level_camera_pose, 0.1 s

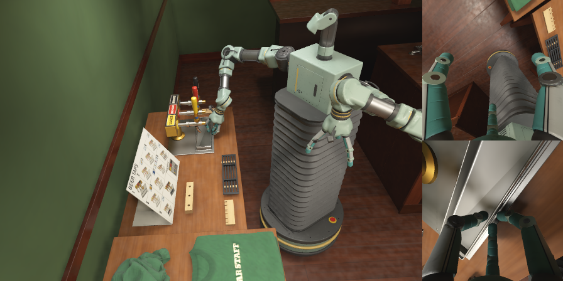R -92 1172 1471, -37 93 1, 93 37 2, 18, tips 0 -18 146, 15 9 146, -15 9 146. L 371 753 796, 0 100 0, -100 0 4, 142, tips 0 82 147, 71 -41 147, -71 -41 147. Base. Camera 1204, -5 65 76, 100 8 0
R477793618463593501593537502018t500500500i500500500m500500500 L593688449500600500400500504142t500500500i500500500m500500500 B500500500

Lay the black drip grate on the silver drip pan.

R478789618463593501593537502019
